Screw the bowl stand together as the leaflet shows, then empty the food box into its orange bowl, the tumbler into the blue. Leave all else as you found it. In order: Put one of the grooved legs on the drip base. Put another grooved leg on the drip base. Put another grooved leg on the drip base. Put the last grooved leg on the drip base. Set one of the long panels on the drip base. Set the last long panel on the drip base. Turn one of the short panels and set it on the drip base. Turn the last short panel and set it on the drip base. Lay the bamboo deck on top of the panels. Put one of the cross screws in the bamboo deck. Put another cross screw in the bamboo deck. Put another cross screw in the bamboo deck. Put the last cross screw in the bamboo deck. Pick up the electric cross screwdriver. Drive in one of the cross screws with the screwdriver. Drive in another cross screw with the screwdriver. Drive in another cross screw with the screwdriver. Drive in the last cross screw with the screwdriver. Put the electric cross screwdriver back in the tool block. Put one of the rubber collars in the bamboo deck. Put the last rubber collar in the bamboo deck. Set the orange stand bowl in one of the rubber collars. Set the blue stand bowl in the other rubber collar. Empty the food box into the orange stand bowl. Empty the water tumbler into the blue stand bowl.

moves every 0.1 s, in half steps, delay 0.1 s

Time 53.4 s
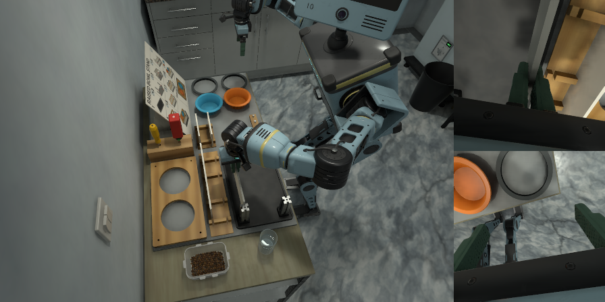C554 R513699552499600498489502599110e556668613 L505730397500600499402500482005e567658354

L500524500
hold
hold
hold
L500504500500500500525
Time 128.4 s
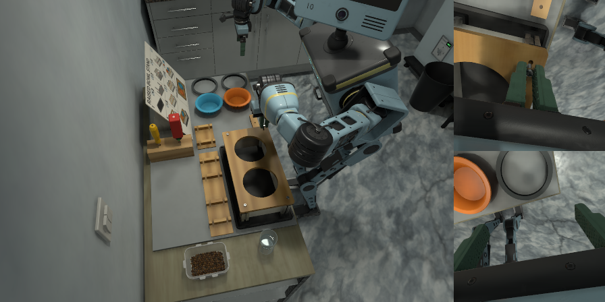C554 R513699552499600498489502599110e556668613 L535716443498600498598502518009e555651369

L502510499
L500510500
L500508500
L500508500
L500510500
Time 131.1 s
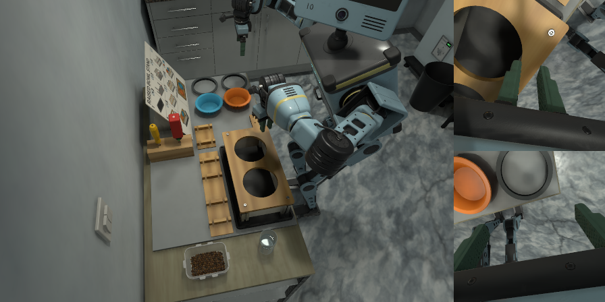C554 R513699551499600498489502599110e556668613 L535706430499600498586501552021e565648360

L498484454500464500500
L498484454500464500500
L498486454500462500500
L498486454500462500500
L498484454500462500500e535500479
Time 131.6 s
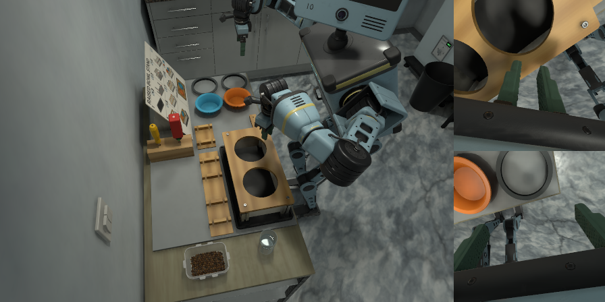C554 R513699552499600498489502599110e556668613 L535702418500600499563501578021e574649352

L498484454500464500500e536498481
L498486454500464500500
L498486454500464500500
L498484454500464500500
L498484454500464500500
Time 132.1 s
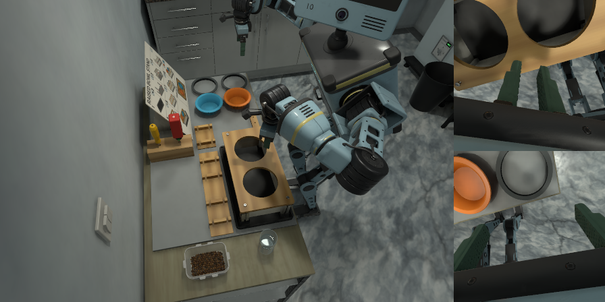C554 R513699552499600498489502599110e556668613 L534698405500600499533501595021e583650347

L498484454500462500500
L499486456500462500500
L499492456500464500500
L498502458500466500500
L499516466500474500500
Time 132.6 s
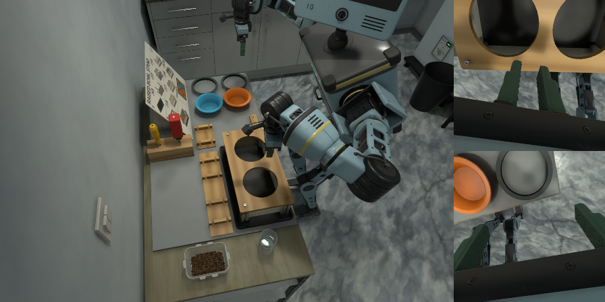C554 R513699552499600498489502599110e556668613 L533694393500600499498501600021e590653343

L498532482500486500500e513510493
L500530494
L500514500
L500504500
hold
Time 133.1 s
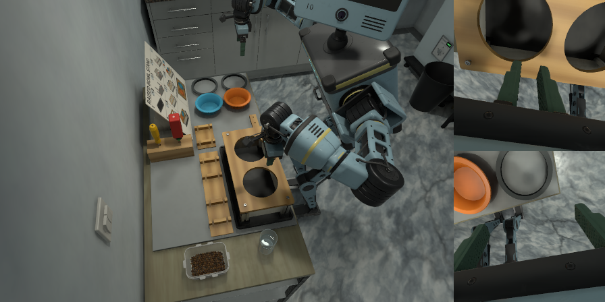C554 R513699552499600498489502599110e556668613 L533699390500600500489500599021e593656341

hold
B500501501
B501505505
B501510510
B501515516
B502519521
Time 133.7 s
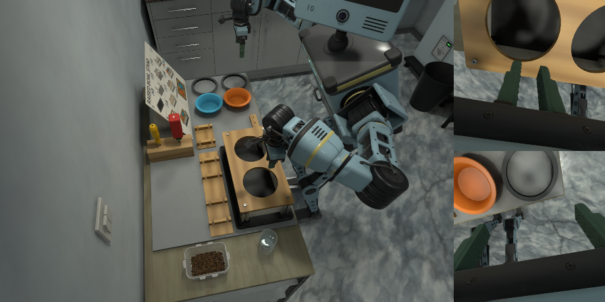C554 R512699547499600498487502599110e554668610 L535700385500600499487501599021e595656339

B502524526
B502528530
B503531534
B503534537
B503536539
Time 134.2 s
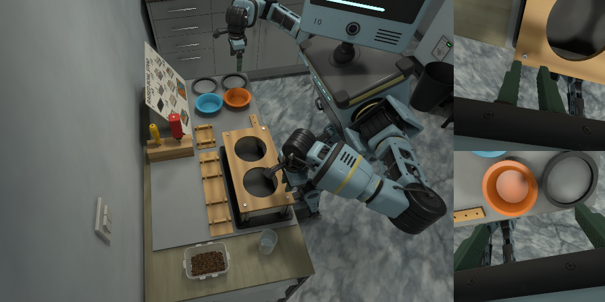C554 R506699515500600498474502597110e539668582 L549700358500600499475500597021e615656319

B503536539
B503536540
B503537540
B503536539
B503535537
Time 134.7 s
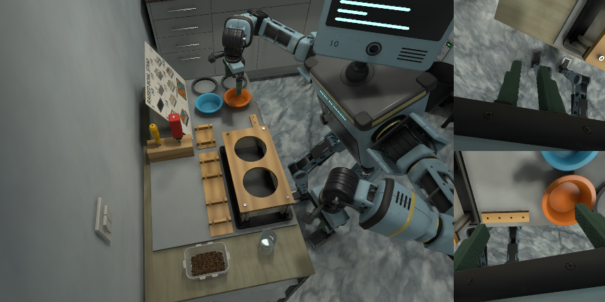C554 R503699481500600498462502592110e529668555 L567700331500600499462500593021e636656303

B502532535
B502529532
B502525527
B502521523
B502516518
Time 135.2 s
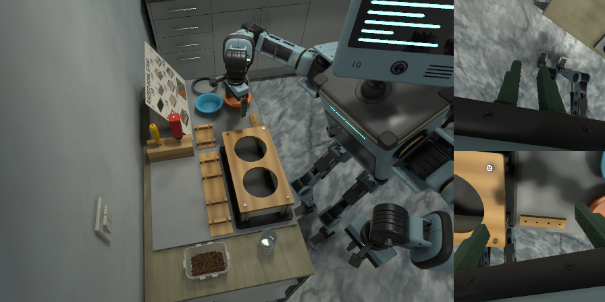C554 R506699450500600498451502587110e522668526 L587700309500600500451500587021e660656289

B501511513
B501507507
hold
hold
hold
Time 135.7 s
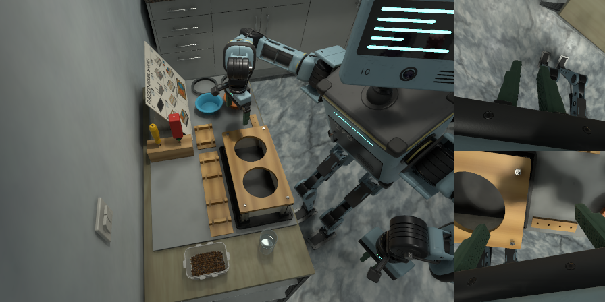C554 R507699442500600498448502585110e520668516 L593700303500600500448500586021e668656285

hold
hold
R484492497500504500500
R463484496500508500500
R436478493500514500500
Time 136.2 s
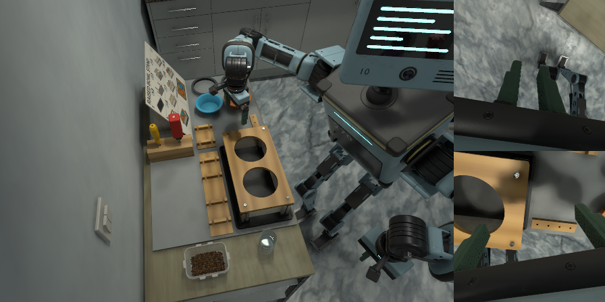C554 R504698442500600498450502586110e520668516 L593700304500600499448500586021e668656285

R416478492500520500460
R405478489500522500460e485480463 Le500500500
R401478491500522500460e485472459
R399476489501522502500e484468450
R400480489501522502500e484468444
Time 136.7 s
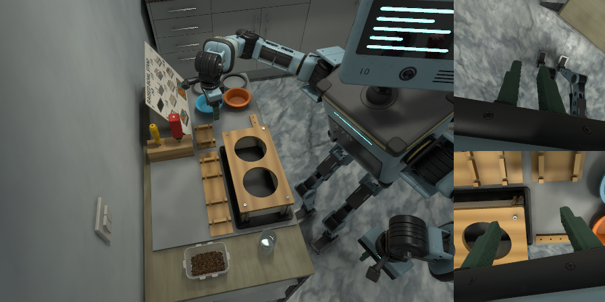C554 R481692440501600498466502594069e516664506 L593700304500600499448500586021e668656285

R405490489499522503500e488472447
R417504493499520503500
R446520496501512502500
R476530498
R491522499
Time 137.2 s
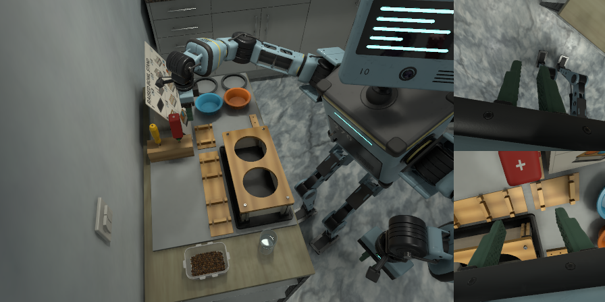C554 R461692438500600498481502598065e512659493 L593700304500600499448500586021e668656285

R498508501498502501500
hold
R500500500500500500500
hold
R497502499
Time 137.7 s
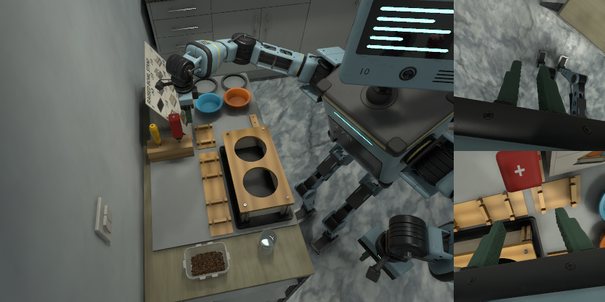C554 R460694438500600497482502598065e512661494 L593700304500600499448500586021e668656285

R491514499
R480526498
R474534499
R471538497
R471540496
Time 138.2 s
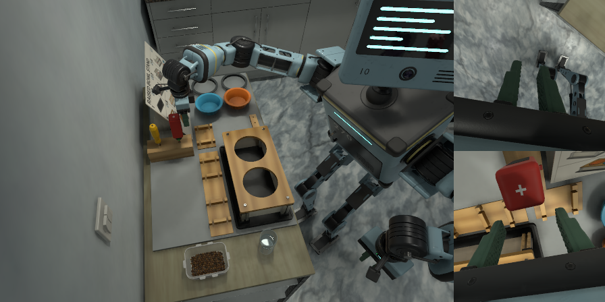C554 R455701437500600498482502598065e511663490 L593700304500600499448500586021e668656285

R468540494
R468540494
R469542492
R472536493
R477528495
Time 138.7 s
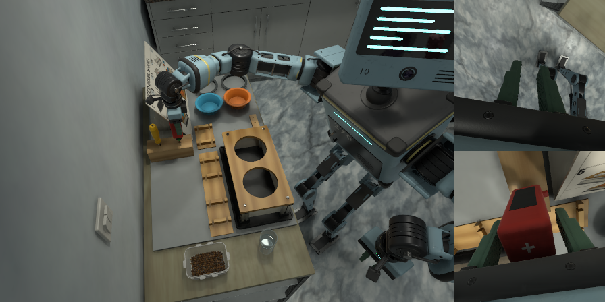C554 R448711436500600498482502598065e509667484 L593700304500600499448500586021e668656285

R489514498
hold
R500500500
R500500500498500501460
R500500500500500500460
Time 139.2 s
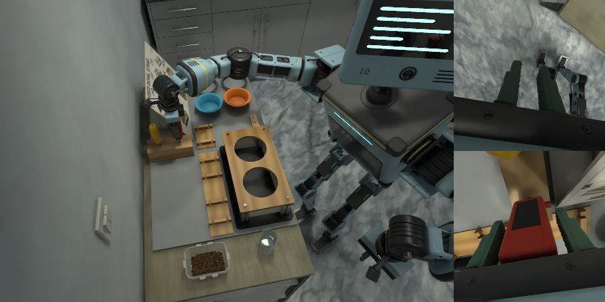C554 R445714435499600497482502598065e509668481 L593700304500600499448500586021e668656285

R500500500500500500460
R500500500500500500460
R500500500500500500490
R499500498500500500490
R499488498498500501490
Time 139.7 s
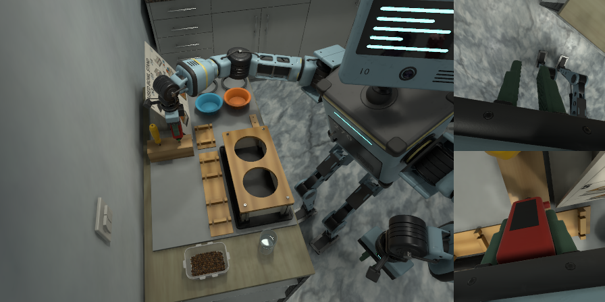C554 R445714435499600498482502598042e509668481 L593700304500600499448500586021e668656285

R499468498
R501438497
R501414497
R507400491
R518400479
